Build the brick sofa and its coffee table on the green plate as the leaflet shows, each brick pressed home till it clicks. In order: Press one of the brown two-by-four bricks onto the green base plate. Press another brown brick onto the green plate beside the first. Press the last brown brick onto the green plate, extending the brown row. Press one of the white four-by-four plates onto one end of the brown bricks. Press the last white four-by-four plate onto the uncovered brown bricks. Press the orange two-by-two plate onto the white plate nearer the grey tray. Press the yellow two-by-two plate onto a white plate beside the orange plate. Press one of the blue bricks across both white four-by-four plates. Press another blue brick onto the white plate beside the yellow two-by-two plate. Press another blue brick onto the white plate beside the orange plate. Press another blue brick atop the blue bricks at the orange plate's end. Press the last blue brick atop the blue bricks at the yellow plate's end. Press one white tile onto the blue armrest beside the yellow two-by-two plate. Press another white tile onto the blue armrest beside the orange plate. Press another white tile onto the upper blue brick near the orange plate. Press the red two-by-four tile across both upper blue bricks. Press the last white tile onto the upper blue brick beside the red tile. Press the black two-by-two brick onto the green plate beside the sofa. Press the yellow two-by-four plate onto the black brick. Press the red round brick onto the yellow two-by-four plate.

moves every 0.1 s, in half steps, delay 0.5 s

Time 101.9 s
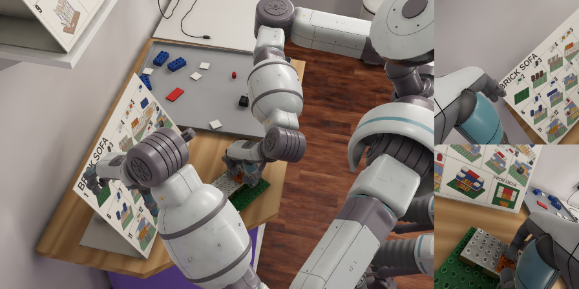C548 R517787473499600501431498572010t524535633i527575634m509556580e543718565 L451722407500600500587500451119t521514652i530370654m506370654e535745340

Rt500501500m500501504
Rm500501503
R500498500
R499492503500492500500
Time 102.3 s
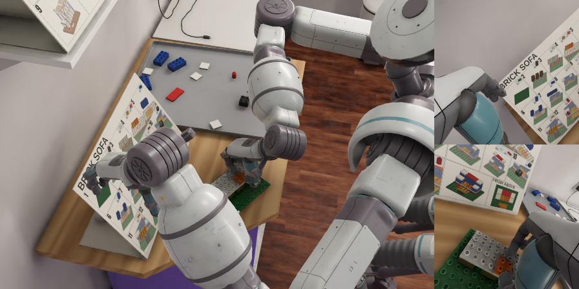C548 R517785473498600501431498572022t524528633i525585635m509554587e543717565 L451722407500600500587500451119t521514652i530370654m506370654e535745340

R500486504500480500500
R504482516500472500500e516468541
R507482528500466500500e525462557
R509486541500462500500e535454570
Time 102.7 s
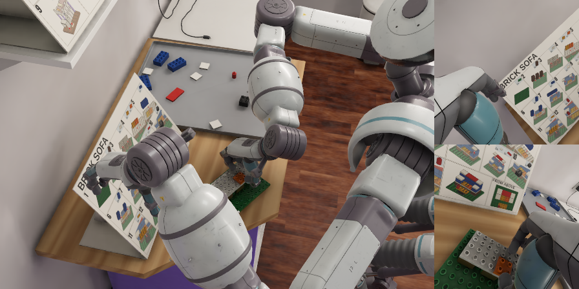C548 R517785473499600501431498572023t524527634i525588635m509555592e543717565 L451722407500600500587500451119t521514652i530370654m506370654e535745340

R511490549499462498500e544458586
R514492557499462498500e551472591
R514496561500462500500e558486598
R514498566498462501500e568494604
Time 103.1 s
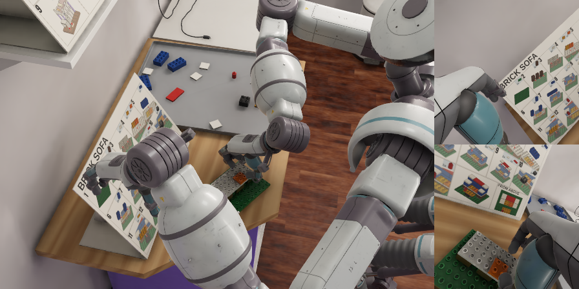C548 R518782475498600502421498561023t524528634i525588635m509555593e545714569 L451723407500600500587500451119t521514652i530370654m506370654e535745340

R514498566497462499500e576500606
R514500566499462498500e580502602
R514502566499462498500e586502596
R514500566499462498500e592498590
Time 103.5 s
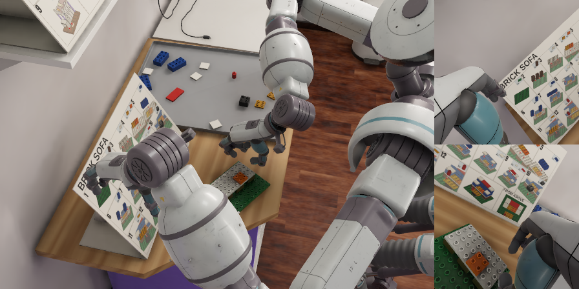C548 R520780485499600502407498537023t524528634i525588635m509555593e553705585 L451723407500600500587500451119t521514652i530370654m506370654e535745340

R514500566497462499500
R514500566497462499500
R514502566499462498500
R512500567499462498500e600500563
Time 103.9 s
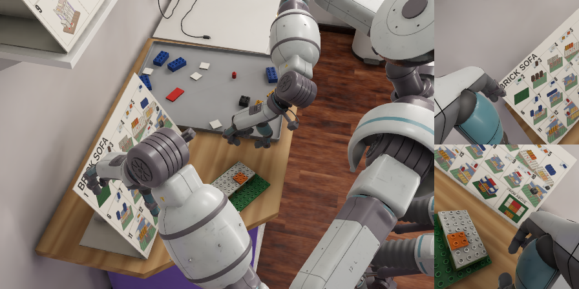C548 R523780499498600502400498510023t524528634i525588635m509555593e568704605 L451723407500600500587500451119t521514652i530370654m506370654e535746340

R512502567497462499500e599498554
R514502566497464499500e596492549
R514504566499464498500
R512504567499462498500
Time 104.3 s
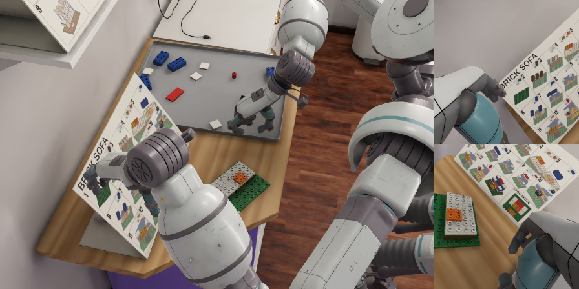C548 R526780512498600501402499482023t524528634i525588635m509555593e588705623 L451723407500600500587500451119t521514652i530370654m506370654e535746340

R514508566499462498500
R511506565499462498500
R511506565499462498500
R511506565499462498500
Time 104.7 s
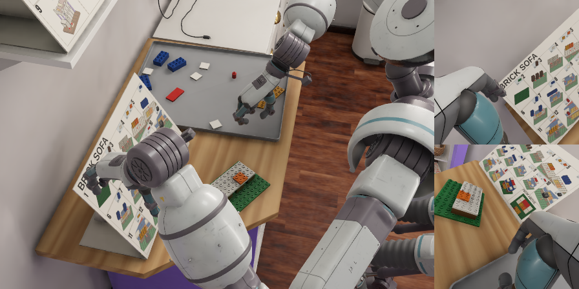C548 R530780526498600501410499456023t524528634i525588635m509555593e608705635 L451722407500600500587500451119t521514652i530370654m506370654e535745340

R514510561501462497500e539520512
R513514555501462497500e528522509
R510516547501462497500
R507518537500464496500
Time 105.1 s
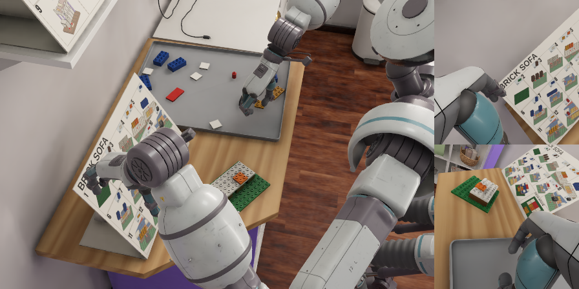C548 R533781539498600500426499433023t524528634i525588635m509555593e624705640 L451723407500600500587500451119t521514652i530370654m506370654e535746340

R506520527500468496500
R501520513501474497500
R500518504501482497500
R500512500501490497500
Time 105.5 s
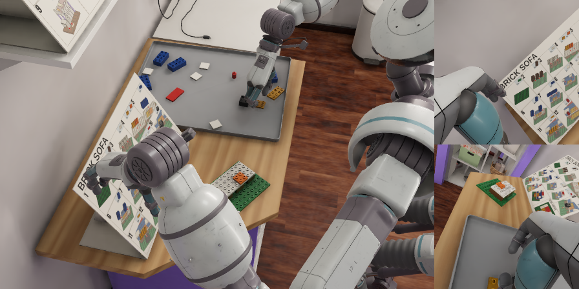C548 R535784551498600500447499415023t524528634i525588635m509555593e634709643 L451722407500600500587500451119t521514652i530370654m506370654e535745340

hold
R500502500
hold
hold
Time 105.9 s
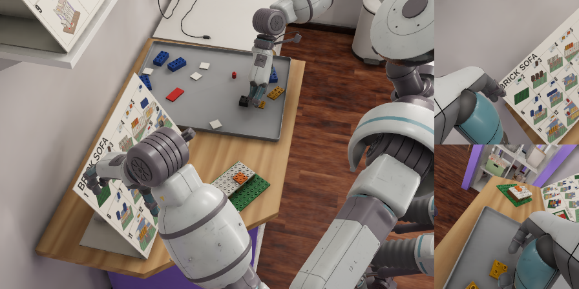C548 R536787556499600500466500406023t524528634i525588635m509555593e634715644 L451722407500600500587500451119t521514652i530370654m506370654e535745340

hold
R500514500t500504500i501497500e497498499
R498526501t500505500i501495500
R499526503
R501518502t500503500i500495500
R500508500i500495500
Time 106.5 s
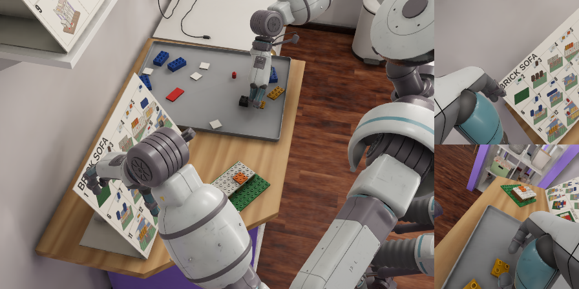C548 R536789556500600500469500405023t524528634i525588635m509555593e632716644 L451722407500600500587500451119t521514652i530370654m506370654e535745340

R500504500501500502500i501495500
Rt500502499i501495500
R500500500t500503499i501495500
Rt500504500i500495500
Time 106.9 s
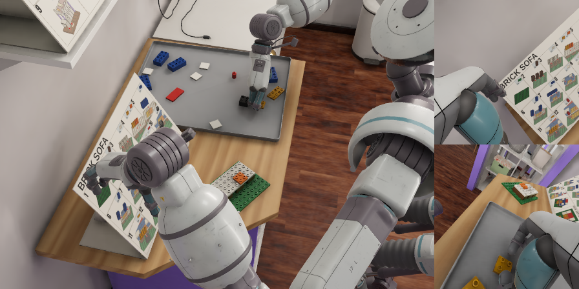C548 R536792556501600500469500405017t524532634i526584635m509555593e632717644 L451723407500600500587500451119t521514652i530370654m506370654e535745340

Rt500504500i500495500
Ri500495500
Rt500500499i500499499
Rt500502498i501497498m500500498
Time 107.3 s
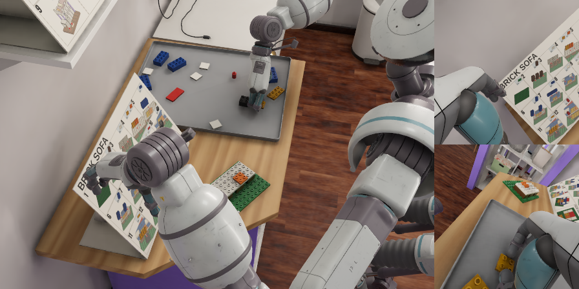C548 R536794556500600500469500405012t524534633i527578635m509555593e632718644 L451723407500600500587500451119t521514652i530370654m506370654e535745340

Rt500504498i501496497m500499496
R500496500
R500490500t500502499i500498499m500500496
R500480500m500500496
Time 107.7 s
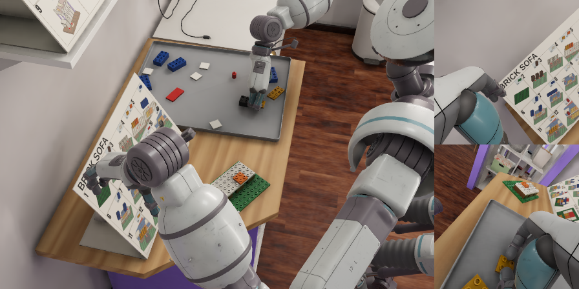C548 R536794556500600500469500405007t524537634i527574636m509555593e632717644 L451722407500600500587500451119t521514652i530370654m506370654e535745340

R500472500m500500496
R500468500t500501499m500500497
R500468500e502480499
R500474500
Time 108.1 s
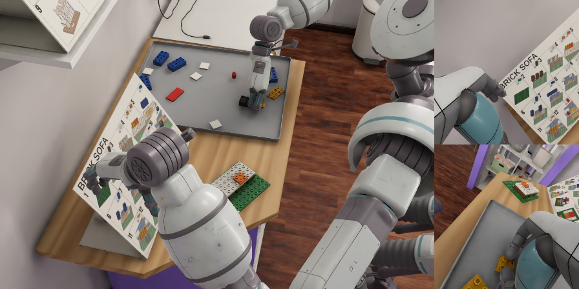C548 R536793556500600500469500405007t524536633i527574635m509554589e632717644 L451723407500600500587500451119t521514652i530370654m506370654e535745340

R500482500
R500492500
hold
hold
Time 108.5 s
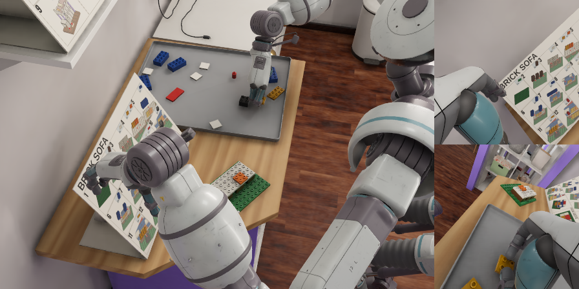C548 R536788556500600500469500405007t524537633i527574635m509554585e632716644 L451722407500600500587500451119t521514652i530370654m506370654e535745340

hold
R499498494500508500500
R496496489500520500500
R495494480500530500500
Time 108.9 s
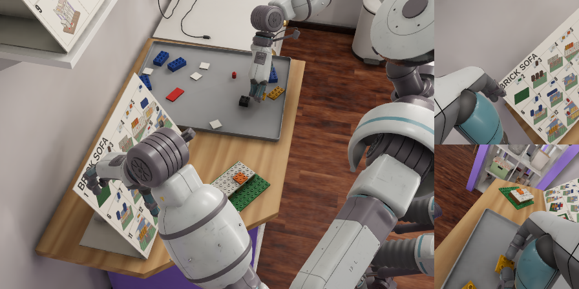C548 R536784556500600500469500405007t524537633i527574635m509554584e633713644 L451723407500600500587500451119t521514652i530370654m506370654e535745340

R494494469500534500500
R489496456500536500500t500502499i501497498m500500499e483464494
R486494446501538502500i501496498m500501498
R484492435499538503500t500503499m500500497
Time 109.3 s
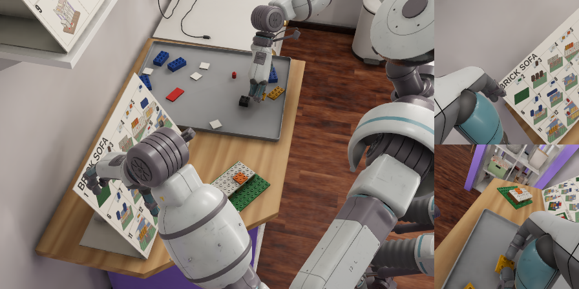C548 R536784556500600500465500406007t524537633i527574635m509554584e633713644 L451723407500600500587500451119t521514652i530370654m506370654e535745340

R483492429499538503500t500504499i501495498m500500497
R480492424498538501500t500504498m500501497
R479492422500538500500e423474470
R478490420501538502500t500506498i501493498m500501498e415482463
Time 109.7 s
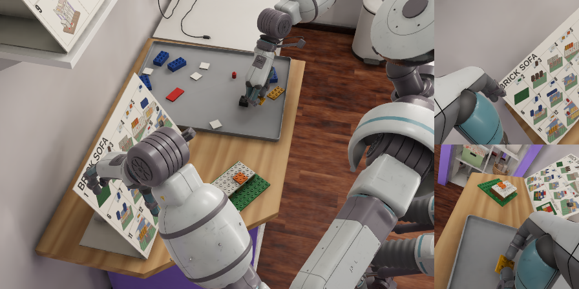C548 R534783549501600500443501418007t524537633i527574635m509554584e632708643 L452722407500600500587500451119t521514652i530370654m506370654e535745340

R478490420501538502500i501493497e410492459
R480492419499538503500e407498454
R478492420499538503500
R480496419501538502500
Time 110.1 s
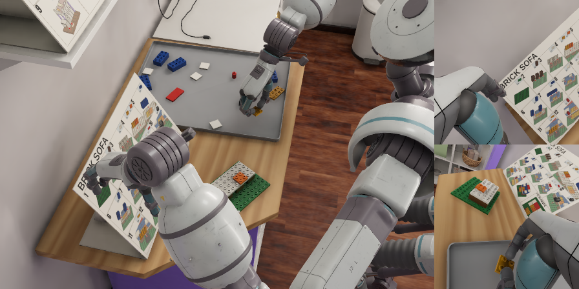C548 R530781534501600500423500437008t524537633i527574635m509555580e621701639 L452722407500600500587499451119t521514652i530370654m506370654e535745340

R480498419501538502500
R480500419501538502500e396494416
R478500420501538502500
R478500420503538501500
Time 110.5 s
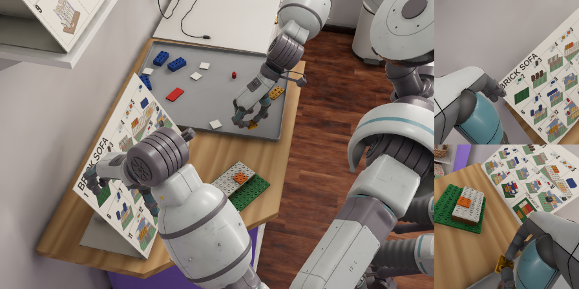C548 R525780518500600500408500460008t524536633i527574636m509556579e602698631 L451723407501600500587499451119t521514652i530370654m506370654e535745340

R478498420503538501500
R481500421503538501500e413494391
R482502423503538501500e421496384
R481502426501538502500e432498391
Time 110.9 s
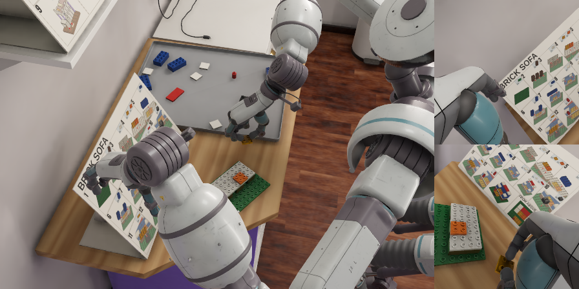C548 R521779501500600499401500487008t524536633i527574636m509556579e581699616 L451723407501600500587499451119t521514652i530370654m506370654e535745339

R482508432501538502500e439514396
R484506443503538501500e447536406
R486510451502538499500e454560418
R490512462502538499500e463554427
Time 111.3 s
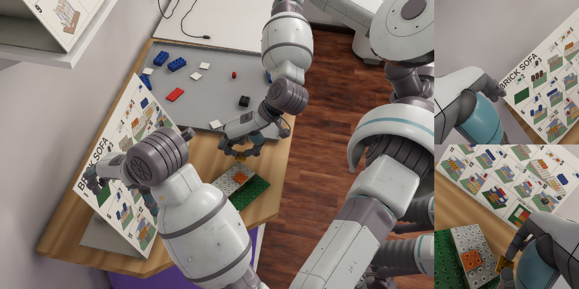C548 R516779485500600500401500515008t524536633i527574636m509556579e562698596 L451722407501600500587499451119t521514652i530370654m506370654e535745339

R492514470501538502500e473530435
R496516481501534502500
R499516489503532501500
R498512497502526499500
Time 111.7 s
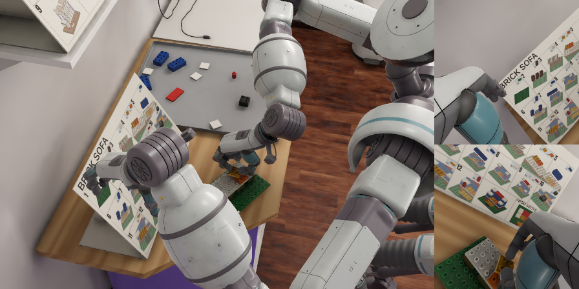C548 R513780472499600500409499541008t524536633i527574636m509556579e549701575 L451723407501600500587499451119t521514652i530370654m506370654e535745340

R499508498500518500500t501506498i501494497
R500506500t501505498i501495497
R503504501503502501500t501503499i501496498m500500501
Ri501497498m500499503
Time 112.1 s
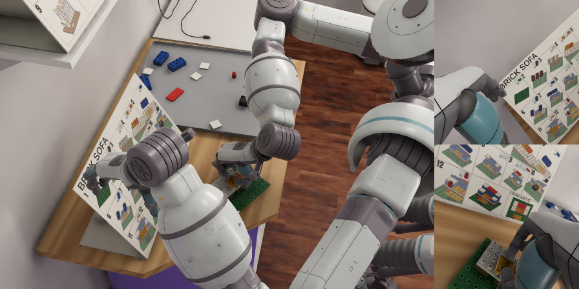C548 R511783467499600501423499564008t524536633i527574636m509556579e543710562 L451722407500600500587500451119t521514652i530370654m506370654e535745340

R500500500500500500500m500499504
hold
hold
hold
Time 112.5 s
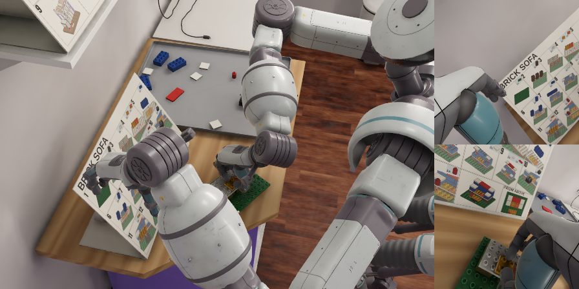C548 R511785466499600501430499572008t524536634i527574636m509556579e541713558 L451723407500600500587500451119t521514652i530370654m506370654e535745340

hold
R499500503499500498500
R500502504500502496500
R501502506
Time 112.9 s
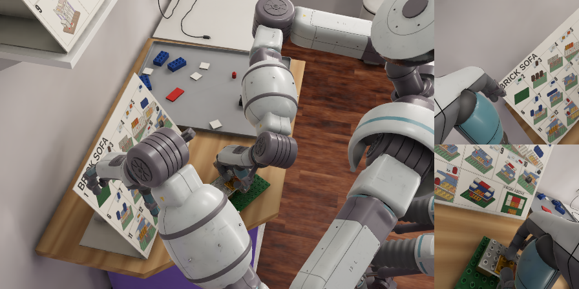C548 R511785466499600501430498572007t525536634i527574635m509555582e541713557 L451723407500600500587500451119t521514652i530370654m506370654e535745340

R502502503
R501504502
hold
R500504500
hold
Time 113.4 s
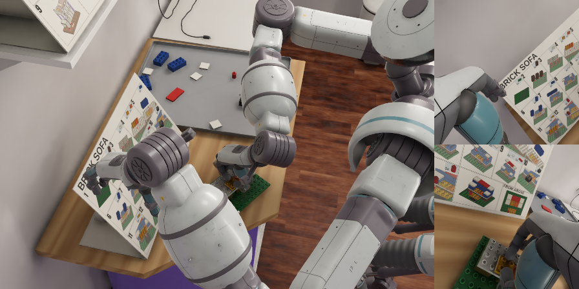C548 R511785467501600501431500572007t525536634i527574635m509555582e542713558 L451722407500600500587500451119t521514652i530370654m506370654e535745340

R501502502
hold
hold
hold
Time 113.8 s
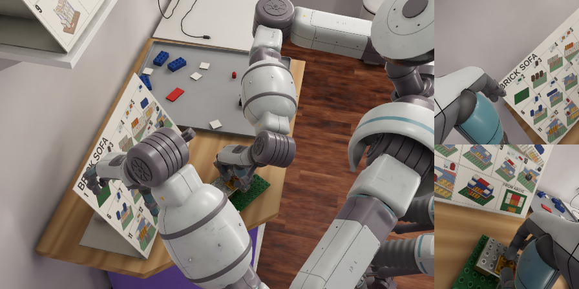C548 R512785467501600501431500572007t525536634i527574635m509555582e542714558 L451723407500600500587500451119t521514652i530370654m506370654e535745340

R500508500
R500514500
R500518500
R500522500t500504499i500496499
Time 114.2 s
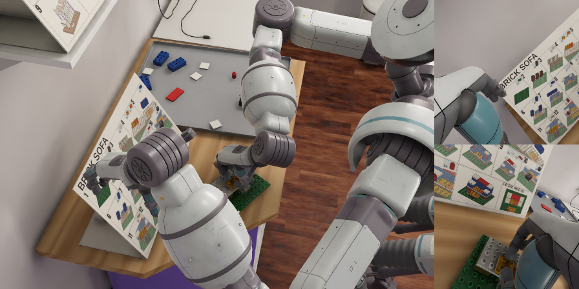C548 R512786467501600501431500572007t525536634i527574635m509555582e542714559 L451722407500600500587500451119t521514652i530370654m506370654e535745340

R500522500t500505499i500495499m500500499
R500522500t500505498m500500498
R500524500t500506498i501494499m500501497
Ri501493499
hold
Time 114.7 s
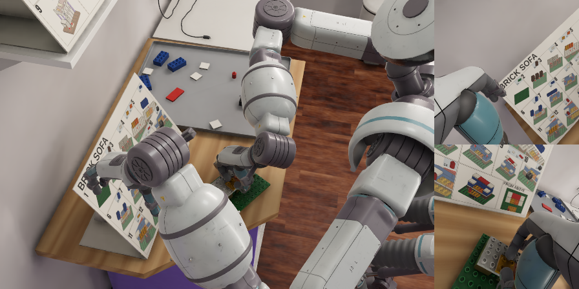C548 R512787467501600501431500572008t525536633i527574635m509555582e542715558 L452722407500600500587500451119t521514652i530370654m506370654e535745340

Rm500500499
R500520500t500505499i501495499
R500512500t500502500i500498500e499498498
R500504500t500499500i500501500m500500501e500492500
R500500500
Rt500498500
R500496500i500502500
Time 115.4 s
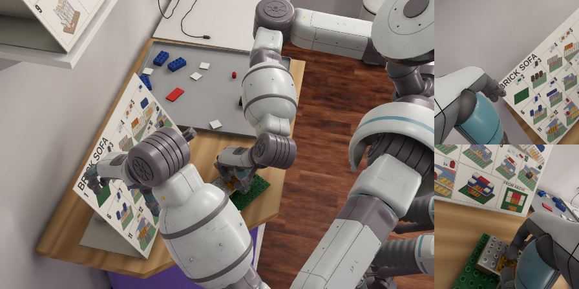C548 R512787467500600501431499573008t524536633i527574634m509556579e542716559 L452722407500600500587500451119t521514652i530370654m506370654e535745340

R500492500t500497500i499504500
R500488500t500494500i499509500m500499504
R500488500t500491501i498512501m500499507
Rt499491502i498512501m500500507
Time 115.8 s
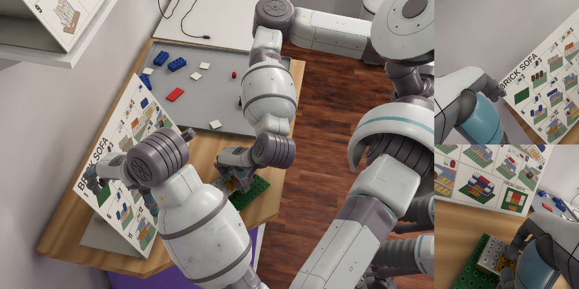C548 R512787467501600501431500572009t524536633i527574634m509556580e542714558 L451722407500600500587500451119t521514652i530370654m506370654e535745340

Rt500495500i499508501m500500507
Rt500499499m500500506
hold
R500498500m500500503
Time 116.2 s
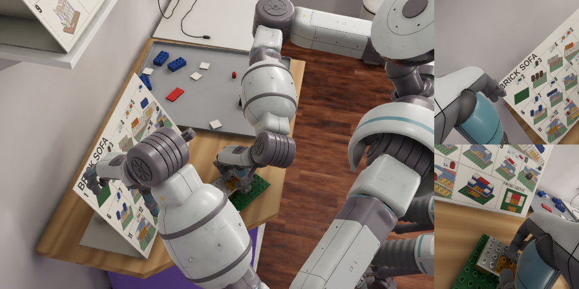C548 R512786467501600501431500572015t525532633i526579634m509555581e542714558 L451722407500600500587500451119t521514652i530370654m506370654e535745340

R498488505500498500500
R493480513500496500500
R485478531498494501500
R480482550498494501500
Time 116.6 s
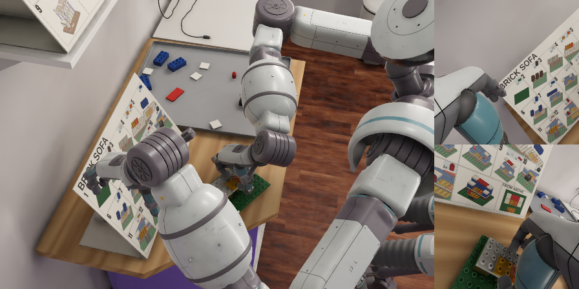C548 R512785467501600501431500572028t524524633i525591635m509555590e542713558 L451722407500600500587500451119t521514652i530370654m506370654e535745340

R471490571500494500500e526484570
R465496581500494500500e533456571
R461498591500494500500e540444576
R458496597500494500500e544458578
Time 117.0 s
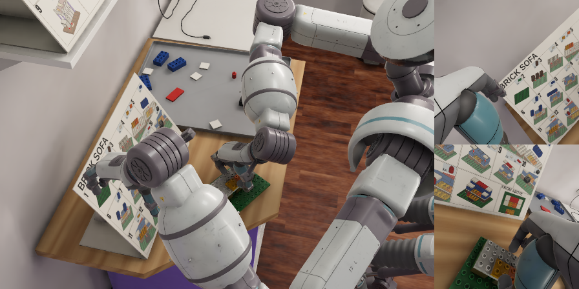C548 R511783469501600501430500571028t524525633i525591635m509555593e542712560 L451723407500600500587500451119t521514652i530370654m506370654e535745340

R458500601500494500500e547482584
R456500605498494501500e549502587
R456500605498494501500e550522584
R456502605500494500500e550526580
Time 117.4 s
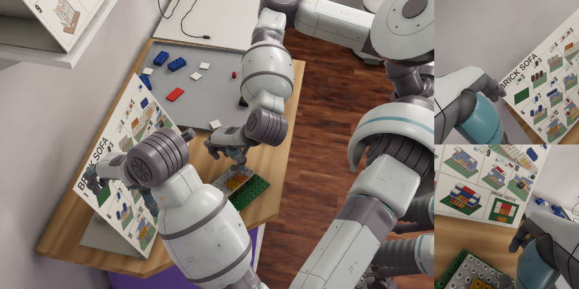C548 R506781482501600501427500568028t524525633i525591635m509555593e547707573 L451723407500600500587500451119t521514652i530370654m506370654e535746340

R453496604501492502500e553502569
R459504603500492500500e553504566
R455498603499494503500e551502558
R458508604498494501500e549510555
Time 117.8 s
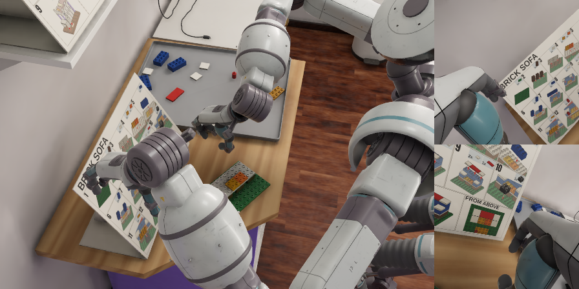C548 R497780502501600501424500565028t524525633i525591635m509555593e557701590 L451722407500600500587500451119t521514652i530370654m506370654e535745340

R453502604499494503500e549506550
R458502604499494503500e545506543
R458502604501494502500
R458502604500494500500
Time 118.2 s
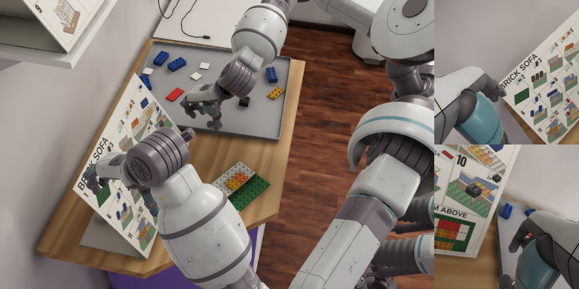C548 R488779524501600501420500560028t524525633i525591635m509555593e568704605 L451722407500600500587500451119t521514652i530370654m506370654e535745340

R455502603498494501500e537514532
R455504603499494503500e531510526
R456502605501494502500e525506520
R457502602501494502500e521512518
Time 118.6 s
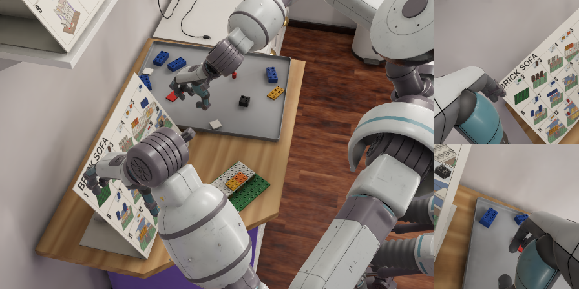C548 R479780546501600501418500557028t524525633i525591635m509555593e578706615 L451722407500600500587500451119t521514652i530370654m506370654e535745340

R455500603499494503500e520510516
R457504602499494503500e517514514
R457502602499494503500e509514508
R459504599500494500500e505516504
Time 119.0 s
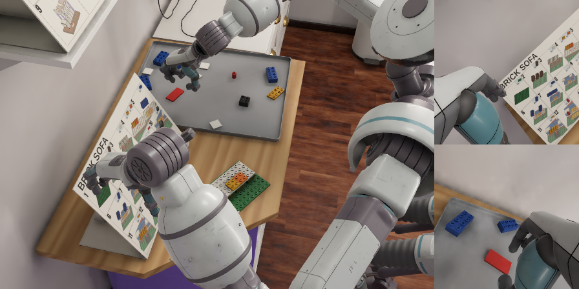C548 R470780568501600500415500553028t524525633i525591635m509555593e585708621 L451722407500600500587500451119t521514652i530370654m506370654e535745340

R462504588501494502500e498518501
R465508577501494502500e497518499
R472514564499494503500e495518498
R478518551499494503500e495518498
